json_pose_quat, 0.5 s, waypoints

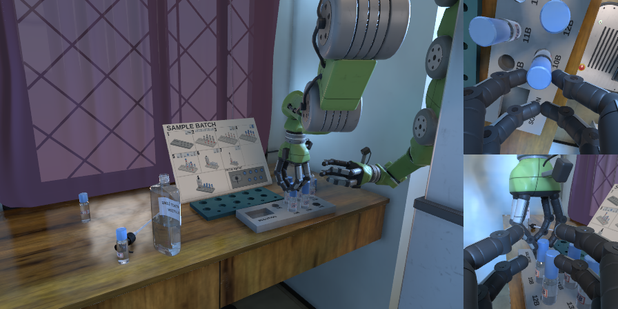R 349 -94 902, 24 97 12, 97 -24 7, 30, tips 18 -24 146, 18 22 146, -18 22 146, -18 -22 146. L 376 35 863, 8 -2 -100, -97 -24 -7, 21, tips 18 17 146, 18 -20 147, -18 -7 143, -18 7 143. Base. Camera -347 646 1206, 85 -47 -25, -48 -88 1
{"right": {"position": [0.349, -0.094, 0.902], "rotation": [0.440, -0.508, -0.430, -0.604], "gripper": 0.030, "thumb": [0.018, -0.024, 0.146], "index": [0.018, 0.022, 0.146], "middle": [-0.018, 0.022, 0.146], "ring": [-0.018, -0.022, 0.146]}, "left": {"position": [0.376, 0.035, 0.863], "rotation": [0.016, -0.788, 0.615, -0.036], "gripper": 0.021, "thumb": [0.018, 0.017, 0.146], "index": [0.018, -0.020, 0.147], "middle": [-0.018, -0.007, 0.143], "ring": [-0.018, 0.007, 0.143]}, "base": [0.000, 0.000, 0.000]}

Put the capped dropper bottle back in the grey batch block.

{"right": {"position": [0.473, -0.118, 0.918], "rotation": [0.325, -0.568, -0.667, -0.358], "gripper": 0.037, "thumb": [0.018, -0.027, 0.147], "index": [0.018, 0.027, 0.147], "middle": [-0.018, 0.027, 0.147], "ring": [-0.018, -0.027, 0.147]}, "left": {"position": [0.378, 0.035, 0.889], "rotation": [0.022, -0.788, 0.615, -0.036], "gripper": 0.051, "thumb": [0.018, 0.032, 0.146], "index": [0.018, -0.035, 0.146], "middle": [-0.018, -0.028, 0.146], "ring": [-0.018, 0.028, 0.146]}, "base": [0.000, 0.001, 0.000]}
